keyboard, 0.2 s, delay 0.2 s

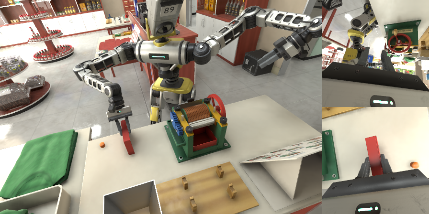R -235 558 515, 15 86 -48, -96 0 -29, 30. L 431 353 690, -68 70 19, -26 0 -96, 35. Base. Camera 661, -7 63 77, 99 11 0

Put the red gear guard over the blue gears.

R> d1 r13 x30
